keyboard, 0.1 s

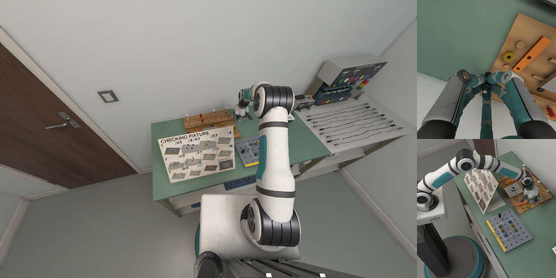R 229 756 755, 4 96 27, -94 -6 34, 13, tips 0 -15 145, 15 -5 145, 9 12 145, -8 12 145, -14 -5 144. Base. Camera 861, 0 81 59, 100 0 0

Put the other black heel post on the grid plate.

> d18 r2 s15 e3 x3
